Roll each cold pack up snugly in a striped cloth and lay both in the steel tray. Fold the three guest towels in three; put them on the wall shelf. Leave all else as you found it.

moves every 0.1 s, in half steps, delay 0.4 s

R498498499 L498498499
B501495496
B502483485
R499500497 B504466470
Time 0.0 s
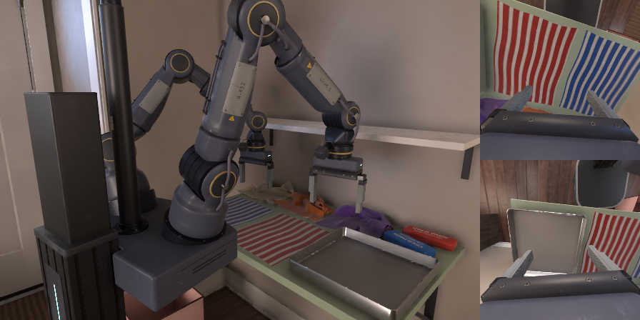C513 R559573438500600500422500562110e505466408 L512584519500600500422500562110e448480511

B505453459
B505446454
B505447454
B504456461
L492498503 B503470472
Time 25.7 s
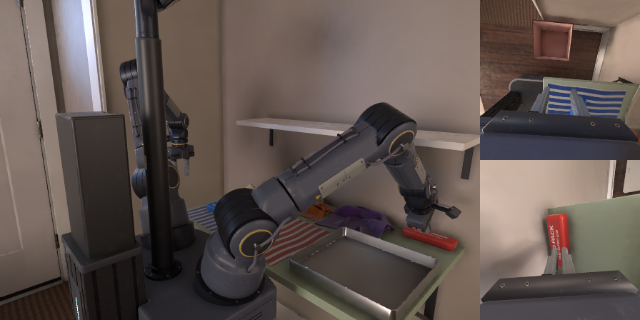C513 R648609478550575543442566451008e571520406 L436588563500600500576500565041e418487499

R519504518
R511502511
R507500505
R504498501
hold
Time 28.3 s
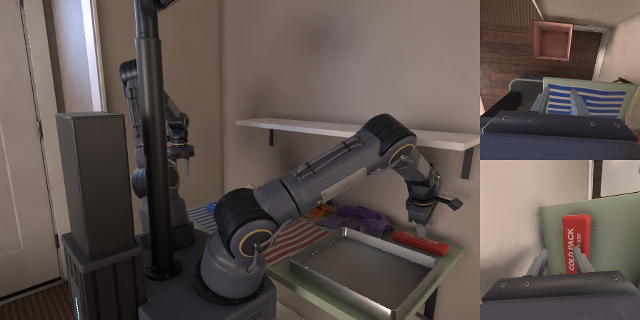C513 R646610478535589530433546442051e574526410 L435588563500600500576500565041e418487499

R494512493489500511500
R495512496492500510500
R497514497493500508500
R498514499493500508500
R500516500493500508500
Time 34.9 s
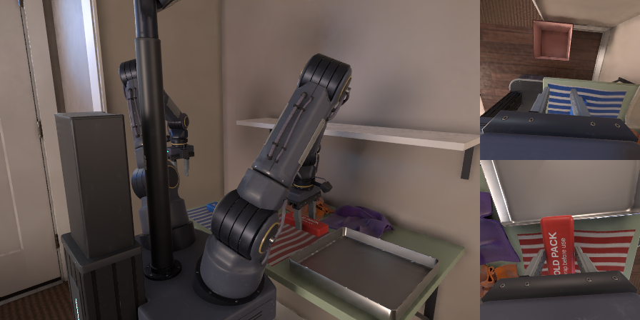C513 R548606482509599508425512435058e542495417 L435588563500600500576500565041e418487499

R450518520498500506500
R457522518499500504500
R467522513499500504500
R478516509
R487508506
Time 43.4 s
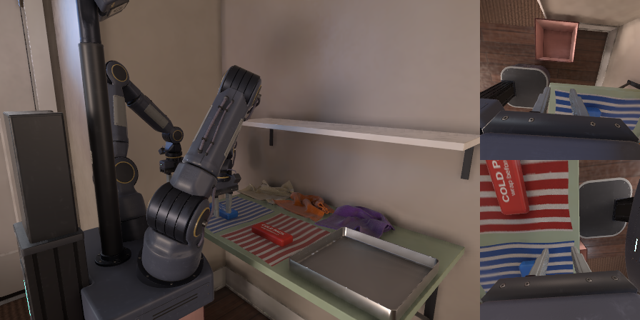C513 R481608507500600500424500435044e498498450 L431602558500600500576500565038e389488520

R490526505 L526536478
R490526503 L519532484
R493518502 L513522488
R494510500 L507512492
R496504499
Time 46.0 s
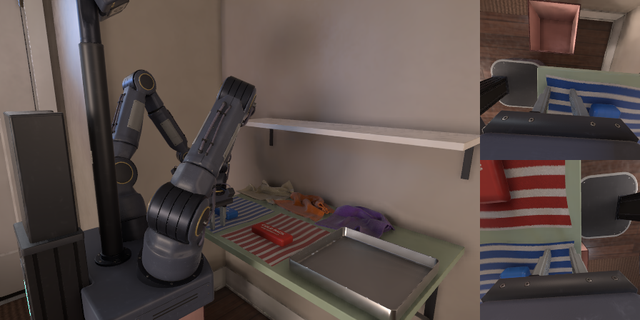C513 R477621509500600500424500435036e495504460 L444621548500600500576500565038e408494532

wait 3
R501500498
R501502498 L499502497
R499504497 L499504497
R499504497 L499504497
R499506497 L501502498502500501497
R501506498 L501504498
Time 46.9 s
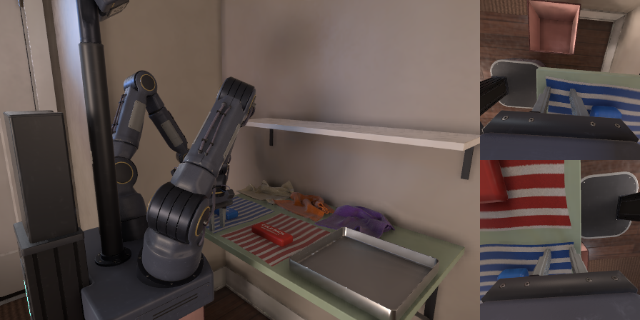C513 R477622509500600500424500435036e495504460 L444622548500600500576500565038e409495533

R501506498500500500493 L499504497500500500490
L498504499500500500490
R499504497 L498502499500500500490
R499504497500500500504
hold
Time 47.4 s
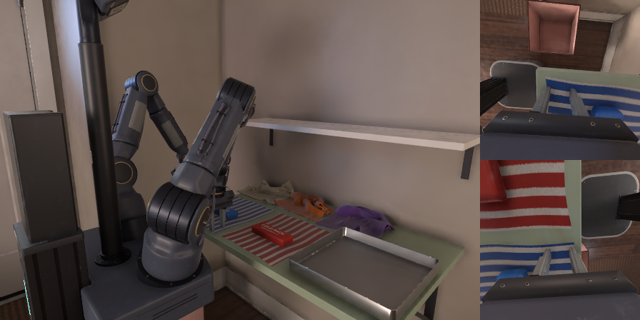C513 R477622509500600500424500435036e495505461 L444622548500600501576500565038e410495533

hold
R501504498500500500493 L501504498500500500495
hold
L498502499
hold
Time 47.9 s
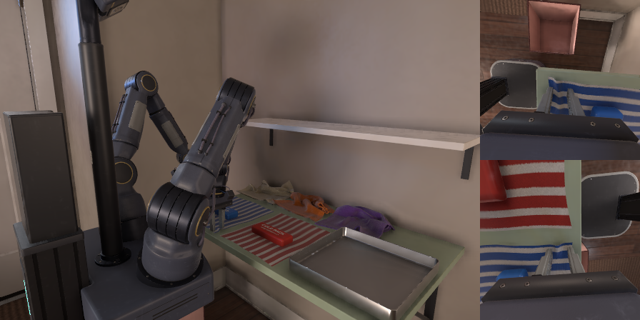C513 R476622509500600500424500435030e495505461 L444622548500600500576500565028e410495533

hold
L499504497
R500504496500500500494 L499504497500498500494
hold
L498502499
hold
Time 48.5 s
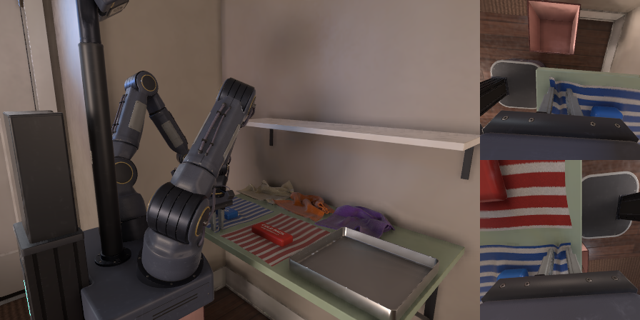C513 R477622509500600500424500435023e495505461 L444622548500600500576500565023e410495533

R500504496500500500494 L499502497500500500494
hold
L499504497
hold
R500504496500500500496 L499502497500500500496
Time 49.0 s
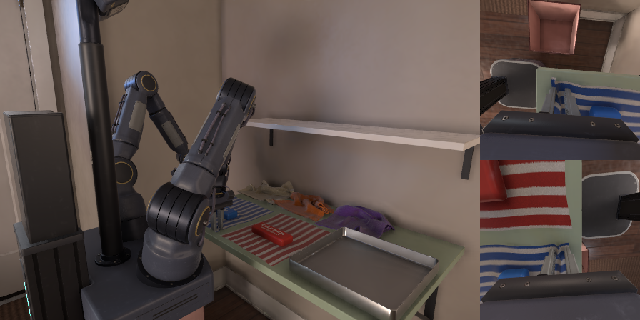C513 R477622509500600500424500435017e495505461 L444622548500600500576500565017e410495533

hold
hold
L500504500
R501506496500500500495 L500504500500500500495
hold
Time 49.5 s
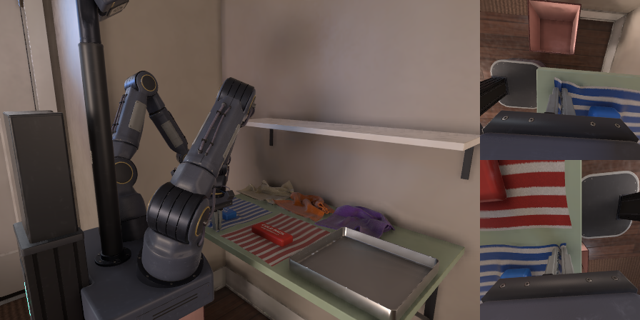C513 R476622509500600501424500434005e495505461 L444622548500600500576500565006e410495533

R501504496 L499502497
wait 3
R501500498 L500498500
R501496498 L500494500
R503486499 L500484500
R506476500498502499500 L503474499
R509470504 L506470502
R511468506 L507470505
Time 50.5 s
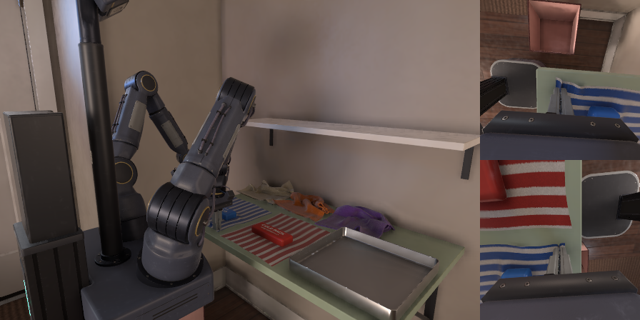C513 R476622509500600501425500434002e495505461 L444622548500600500576500565002e409495533

R512468509496500505500 L510468508499500504500
R514472509493500508500 L512470509495500509500
R517474511492500510500 L517472513492500510500
R520476514492500510500 L518476513492500510500
R520480516492500510500 L520480516492500510500
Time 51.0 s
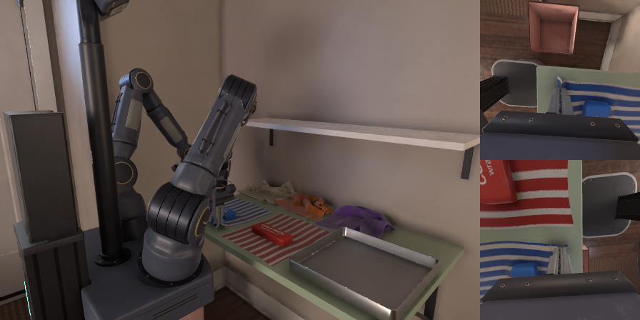C513 R478617511500600500424500435002e496503458 L445616549500600500576500565002e405493530

R521484517490500509500 L521484517491500512500
R521488517489500511500 L523488519489500511500
R523490517491500512500 L523490519489500511500
R523492517491500512500 L521492517491500512500
R523494517489500511500 L523494517491500512500
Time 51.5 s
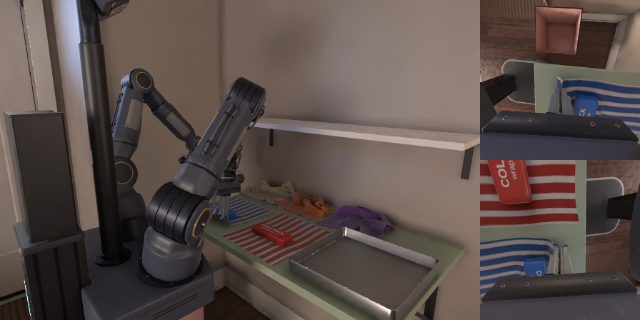C513 R483610514492599493424489435002e502505457 L449610553492599494575510565002e407494531

R521500517489500513500 L523500517489500513500
R521506517489500513500 L521504517489500513500
R521510517489500513500 L520508516489500513500
R518512513489500513500 L518512515491500514500
R518514513488500515500 L516514515488500515500
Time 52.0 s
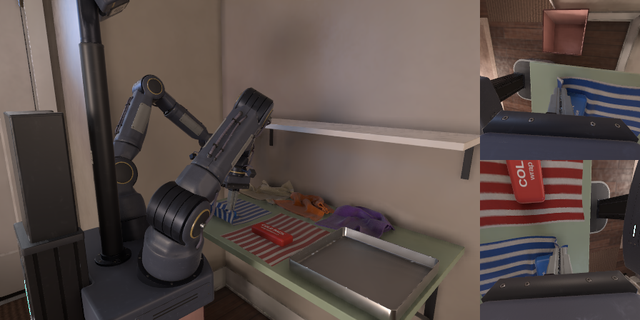C513 R489608520482597484426475437002e507513461 L456607558482597484574524563002e416499537

R517516511489500513500 L515516512488500515500
R514516509489500511500 L513516511491500514500
R511516506492500510500 L510516508492500510500
R507512503493500508500 L507510505495500507500
R504508501496500505500 L504506501496500505500
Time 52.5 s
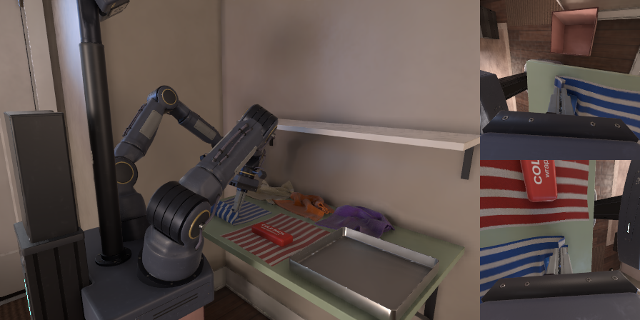C513 R494610524470592474430460441002e511524468 L461610563470592474570540560002e426509543

hold
hold
hold
R501498498500500500516 L499500497500500500516
hold
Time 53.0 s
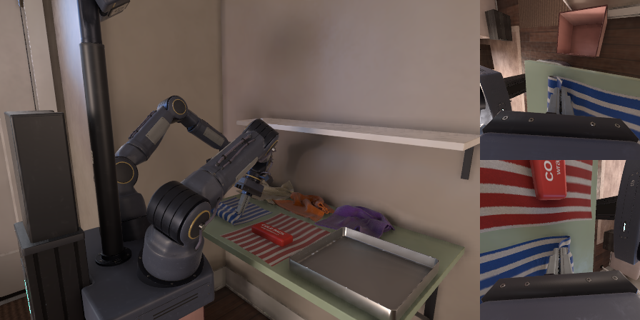C513 R497614527462587467434450444002e512534473 L464614565462587468566550557002e433517547

hold
hold
hold
L501498498
hold
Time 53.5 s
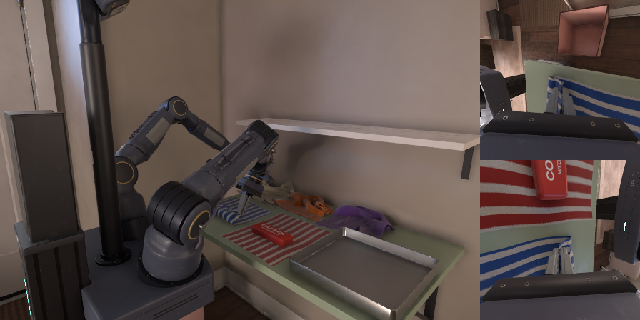C513 R497614527462587467434450444012e512534473 L464614565462587467566550557015e433517547

hold
hold
R501498498 L501498498
R504498500 L504498501503500499500
R511500504503500499500 L511498506
R519500507503500497503 L517498511503500497503
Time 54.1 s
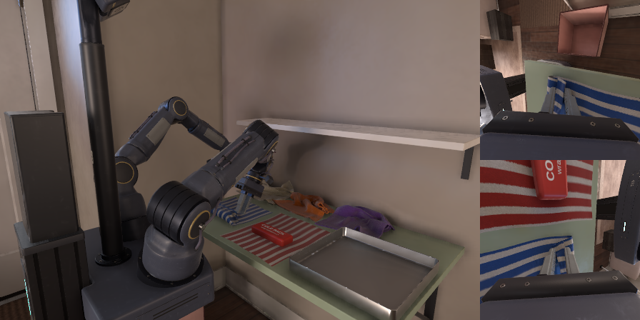C513 R497614527462586467434450444018e512534473 L464614565462587467566550556018e434518547

R525498514504500495500 L525498514504500495500
R527498519505498493506 L529498519505500491506
R531496525509498488500 L533498525509500488500
R536496531514500486509 L536496531511500487503
R537494531515500484500 L536494531515500484500
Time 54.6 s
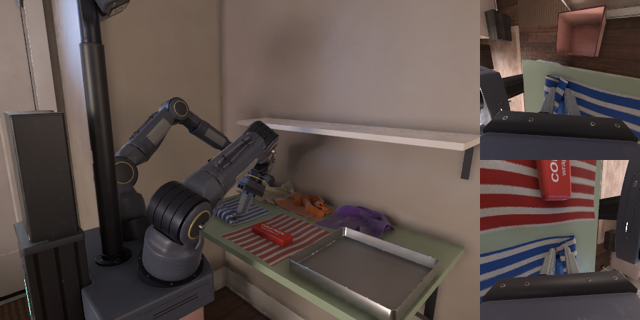C513 R499614528463587468434451443018e512535473 L466614567463587469566549557018e435518547

R535496526515500484503 L532496527515500484503
R529496524515500482500 L529496524515500482500
R528496521515500482504 L528496521515500482504
R525496520515500484500 L526496521515500484500
R526498521515500484500 L526496521515500484500
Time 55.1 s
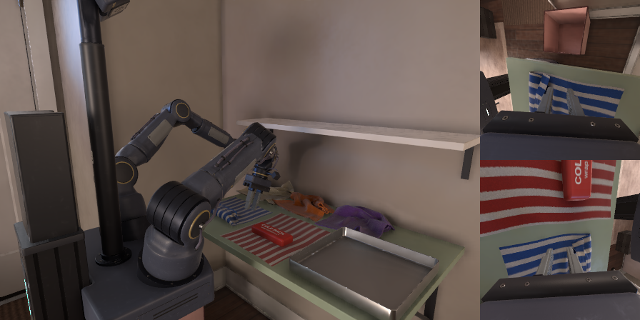C513 R508614535472593476430463439027e510536475 L475614574472593476570537561027e436520548

R526500521515500482500 L526498521515500482500
R528502523515500482500 L526500523515500482500
R526508523515500484500 L526508523514500486500
R525514518511500487503 L525514520511500487503
R517514511507500492500 L517514513508500490500
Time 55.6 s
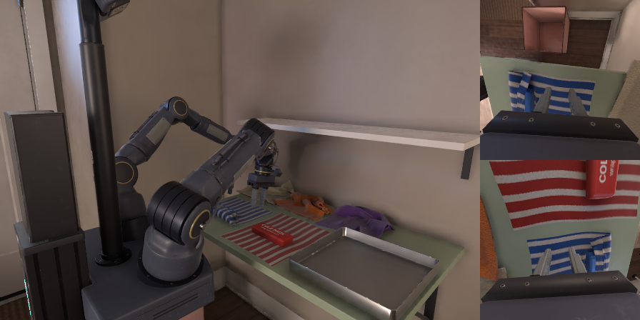C513 R516613542486598488426482436034e509533474 L482613580486598488575518564034e434517547

R510508508505500493500 L510508508505500493500
R503502503503500497500 L504502501
hold
hold
hold
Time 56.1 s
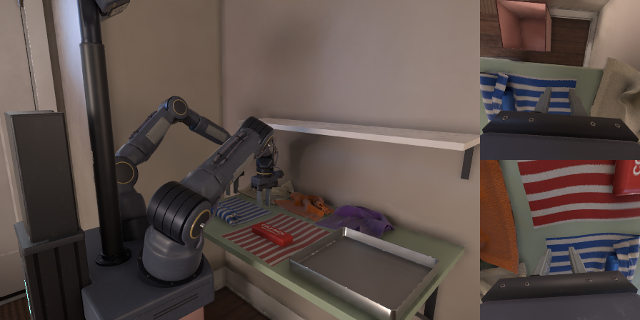C513 R522616547499600499424498434034e508532474 L488616586499600499576501565034e433517547

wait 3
R496496494500500500497 L497496492500500500497
R488492491502500501494 L492492486501500498494
R477486487504500501500 L485486477499500497500
R467482481505500504488 L480482469497498497488
R457478477505500504500 L474480460495498496500
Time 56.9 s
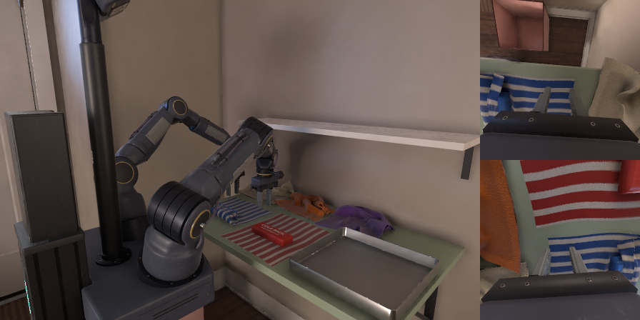C513 R522616548500600500424500434037e508532475 L489616586500600500576500565037e433517547

R453478476505500504494 L472478455495500496495
R449480476507500505500 L471480453495500496500
R449486476506502507495 L472484451493500495494
R448490478506502507500 L472490451493500495500
R448494480505500504496 L472494449493500495496
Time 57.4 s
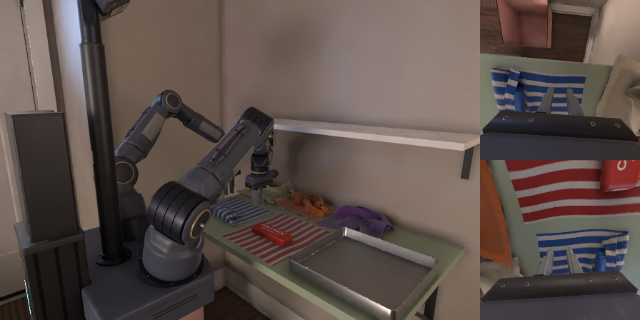C513 R515612544498600503424500434019e508525470 L484613579503600497575500566020e428511545

R442496478505500504500 L472498444495500496500
R436498478505500504500 L469498439495500496500
R437498480506500507500 L471500440495500496500
R443502481506498507497 L474500445493500495497
R463504486505500504500 L482504463495500496500
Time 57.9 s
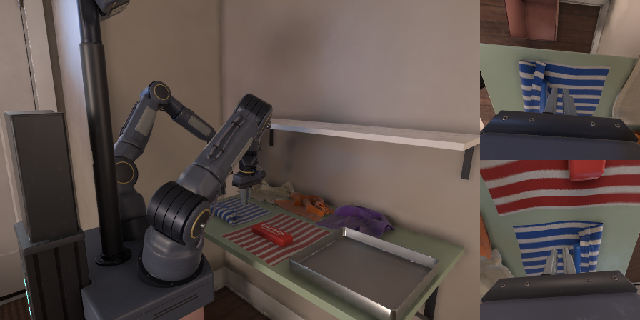C513 R501610539494599509424501435010e506515464 L477610567507599492575500566010e419504541

R478508490 L489506479497500497500
R489512494502500501500 L493512489
R496516494 L496516494
R500512496 L498514495
R501508498 L499508497
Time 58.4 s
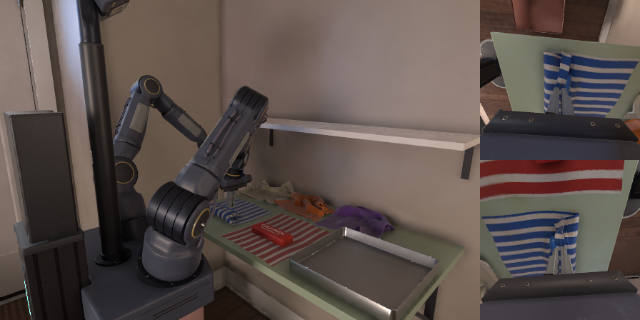C513 R487611534489599513424501435004e503510461 L470611554511599488575500566004e412499538

hold
hold
hold
L501498498
R503500499 L502500501
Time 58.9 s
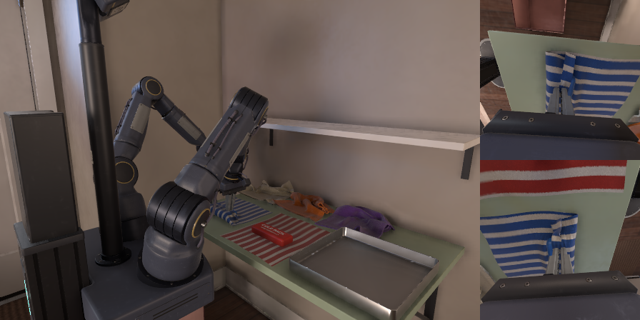C513 R487614534489598514424501435004e503511462 L470614553511599487575500566004e413500539

R504502501 L506502502
R504502501
R502502501 L503500499
L499500497
L501500498
R502500501 L502500501
R507500505 L507500503
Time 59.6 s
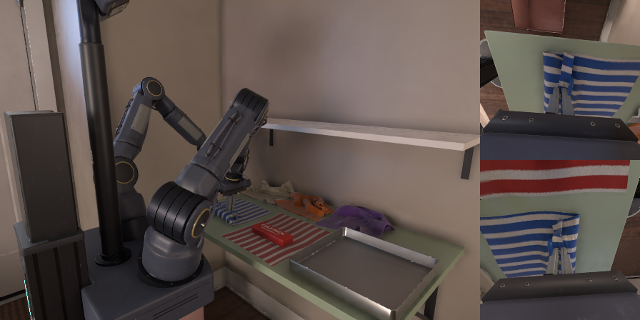C513 R487614534489598513424501435004e504512463 L471614554511599487575500566004e414500539

R509500505 L509500505
R509500505 L511500506
R509500505 L508500507
R510500508 L509500505
R509500505 L509500505
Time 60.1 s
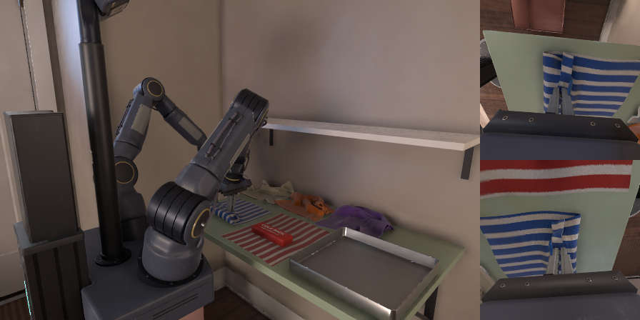C513 R488615535489598514424501435004e504512463 L471615554511599487575500566004e414501540

R509500505 L511500506
R509500505 L510500508
R511500506 L510500508
R511500506 L509500505
R511500506 L509500505
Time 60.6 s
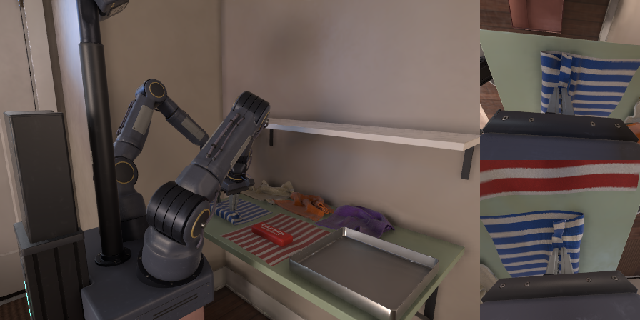C513 R490615537489598513424500435004e505514464 L474615557511599487575500566004e416502541

R509500505 L509498505
R509500505 L509498505
R508500507 L509500505
R509500505 L509500505
L505498504
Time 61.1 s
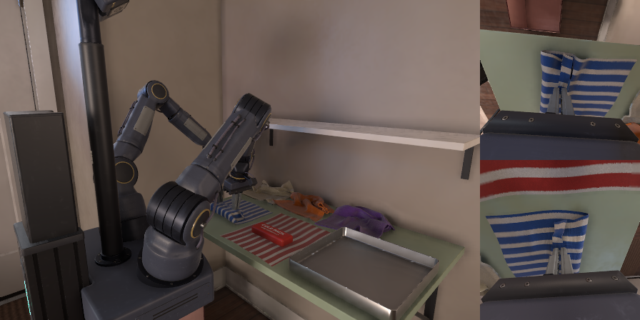C513 R493615539489598514424501435004e506515465 L476615559511599487575500566003e417503542

R502500501
L501500498
hold
hold
R501494498500500500504 L500492500500500500505
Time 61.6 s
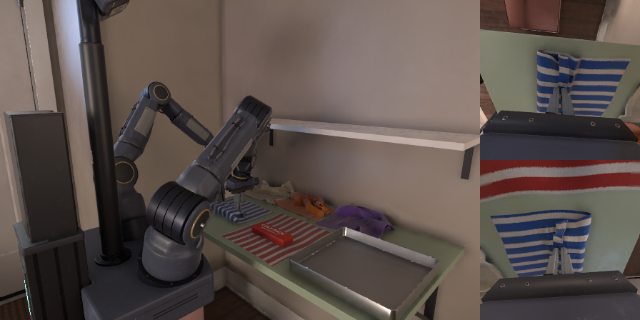C513 R495615541489598513424500435004e506517465 L478615560511599487575500566004e419505542

R504486500500500500507 L501486503500500500507
R509478499500502500500 L503480508500498500500
R513476499498506499511 L504478512502494501511
R521484501496514499500 L506484517503486503500
R527494502494522498505 L507494522504480506504
R530500501493526497500 L509500527504474506500
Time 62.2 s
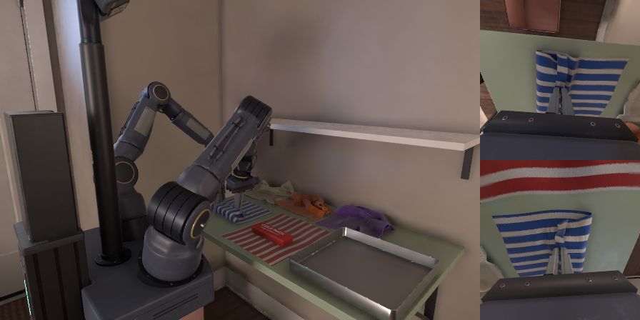C513 R496614541489599513424500435004e506517465 L478613561511599487575500566004e418504542

R530498501493526495504 L509498527504474506504
R533498502493526495500 L510498530505474508500
R535498503493526497504 L511498528505474508504
R535500503493526497500 L512500530506474507500
R535498503493526495504 L511498532504474506504
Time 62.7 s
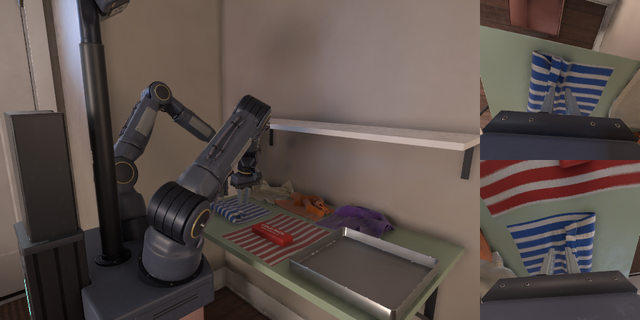C513 R501611542492599510416499446020e505516466 L480611566510599491566501575019e420504541

R537498503493526495500 L511498532504474506500
R537498505493526497500 L513498533504474506503
R538500506494526498500 L516500532504474506500
R538502506496526499500 L515502534504474506500
R543512505496526499500 L517510534503474503500
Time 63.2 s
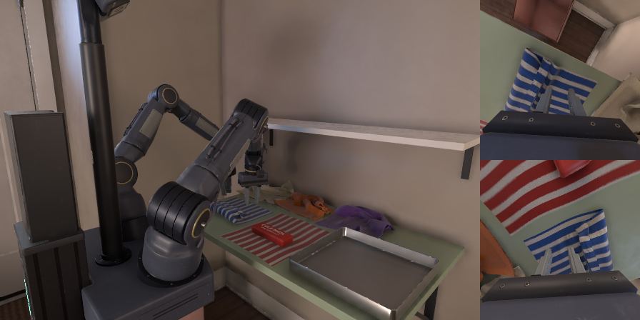C513 R510611543497600505405499468032e504519469 L483611575505600497546501589031e427507541

R544520508498526499503 L519518535502476501500
R541524511501522498500 L519524535500478500500
R535522509501520498500 L517522530500480500500
R526518505500514500500 L513518522500484500500
R516510502502508501500 L508510514501490498500
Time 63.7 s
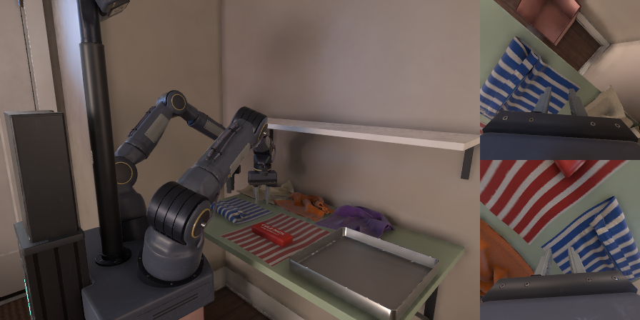C513 R521612545499600500400499491032e504525473 L487612584500600500523500597034e434512542

R507502498502504501500
R501500498
hold
hold
hold
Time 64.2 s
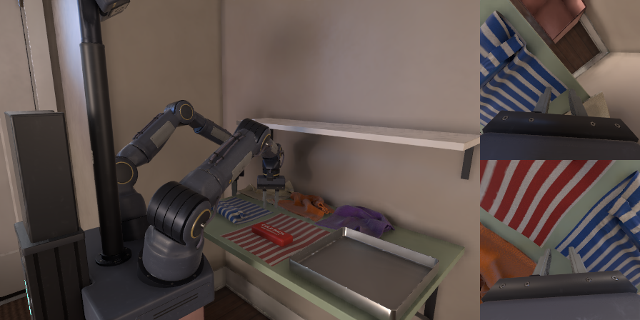C513 R529617547500600500400500507035e506533476 L491617591500600500508500600034e439520546

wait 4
R499500497 L501500498
R498504495 L500504500
R498508495 L500510500
R500512496 L500512500
R500514496 L500514500501500503500
R498514495499500497500 L499514502
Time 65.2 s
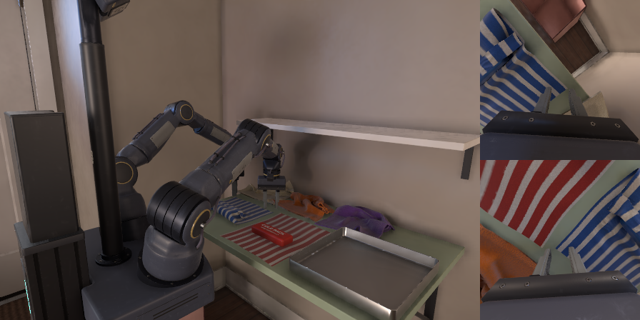C513 R529618548500600500400500507035e507533476 L492617592501600500507500600034e439520546

R500510496 L500512500
R499506497 L500506500
hold
hold
R499498497
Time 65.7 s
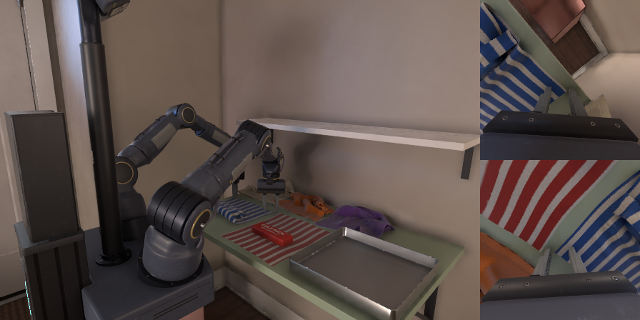C513 R529621547501600500400501507035e507534477 L492621592499600500507500600034e441523546

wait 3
R499500497
R499502497 L499502497
R499504497 L499504497
R500504496 L499504497
R500506496 L499506497
hold
R499506497500500500494 L499504497500500500494
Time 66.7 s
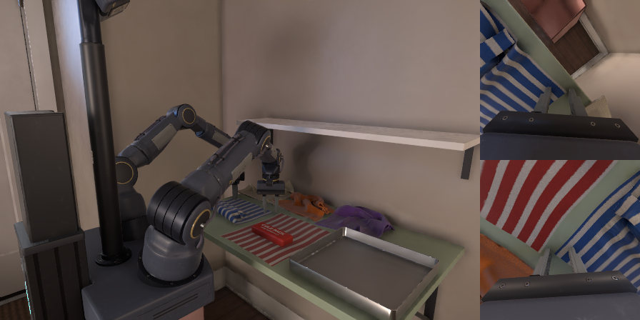C513 R529622547501600500400501507035e506535477 L492622592499600500507500600034e441524547

R498506499 L500504496
R497504501500500500488 L502504494500500500489
hold
R496504500500500500483 L501504496500500500492
R495504502 L502504494
R495504502500500500477 L502504494502500501495
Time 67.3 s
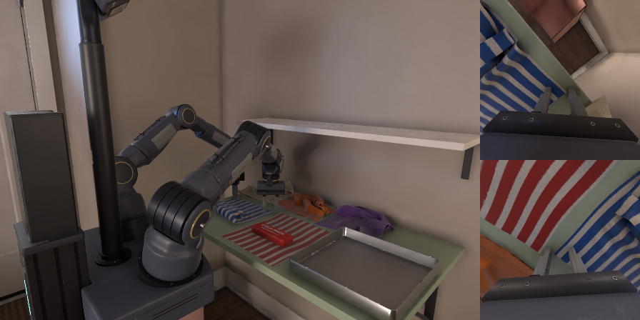C513 R529622547500600500400500507034e507535477 L492622592500600500507500600031e441524547

L502504494
R498504499501500498493 L502504494500500500497
R498504499
R497506501498500499495 L501504496500500500495
L502504494
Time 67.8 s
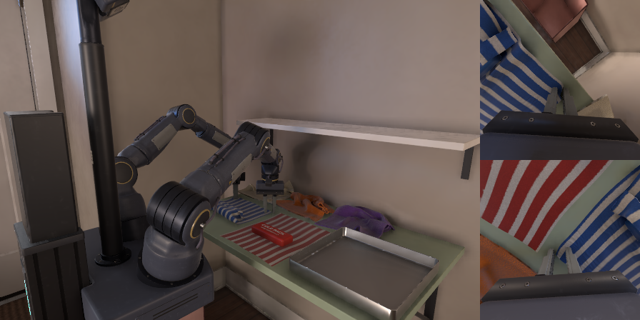C513 R528622548500600500400500507015e506536478 L493622591500600500507500600011e442524547

R497504501
R498504499
hold
hold
R499498497 L500498496
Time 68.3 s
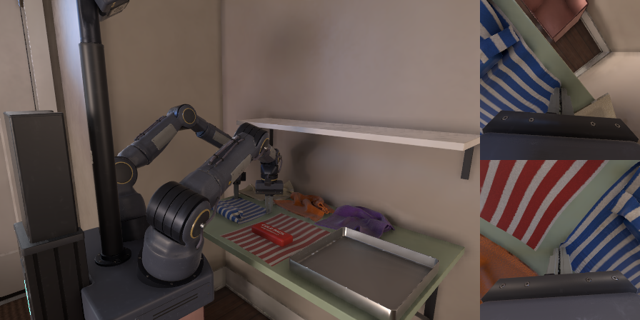C513 R527622549500600500400500508002e506536478 L493622591500600500507500600002e442524546

R497492497 L500490496
R495478496 L498476495
R493462495 L494462493
R490454492 L491454490
R489450489 L487452489
R488452487503500499500 L485452488
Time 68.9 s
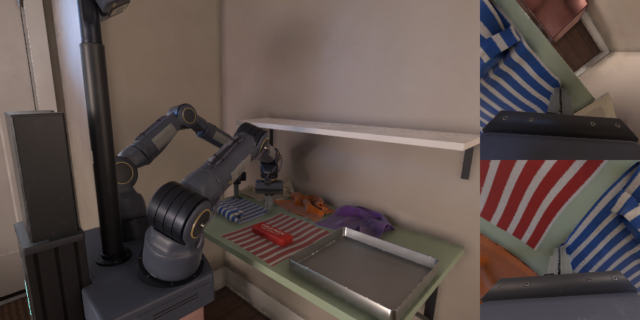C513 R527622549500600499400500508002e505536478 L493621591500600500507500600002e442523546

R486454486 L486454486503500499500
R481456482503500497500 L484456481503500497500
R478458479504500495500 L478458479504502495500
R475460476505500493500 L472460477505500493500
R471464474505500493500 L471462474507500494500
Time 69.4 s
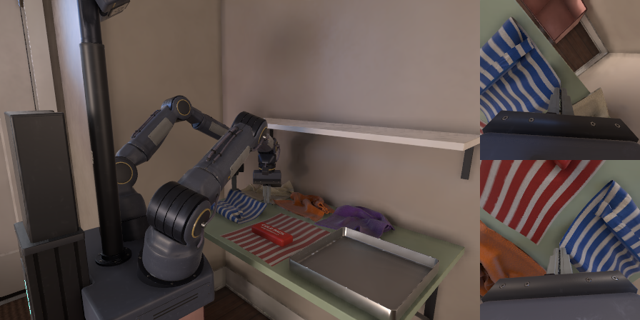C513 R524610547501600501400501507002e504528475 L491610588500600500507500600002e438516543

R468468471507500494500 L470468472507500494500
R468472471507500494500 L469474469507500494500
R468478471507500494500 L466478470505500493500
R467482468505500491500 L466480470505500491500
R463484467507500492500 L465484468507500492500
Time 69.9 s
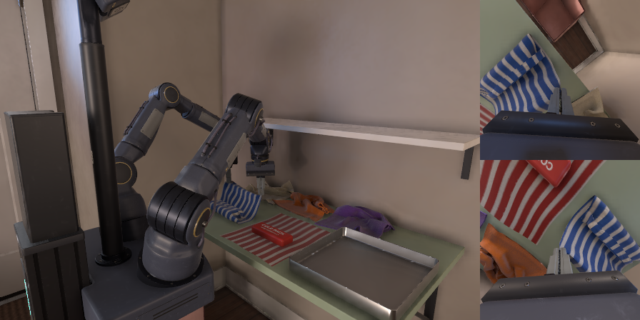C513 R518600542506600505400505507002e500515468 L484600583505600505508495600002e429505538

R463486467507500492500 L463486467507500492500
R463490467508500490500 L463490467507500492500
R463496467508500490500 L465494468508500490500
R465502468508500490500 L465502468510500491500
R463508467508500490500 L463508467510500491500
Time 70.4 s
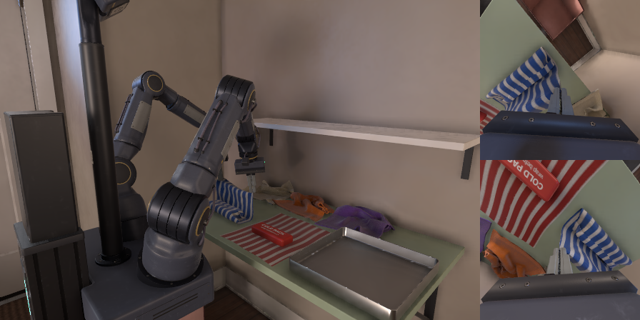C513 R509595534512599511401511508002e495503459 L476595575512599511507488599002e417495531

R465514468509500488500 L463514467510500491500
R465520468511500489500 L464518469509500488500
R468522471511500489500 L468522473509500488500
R472524472509500488500 L471524474511500489500
R474528477509500486500 L475528476511500487500
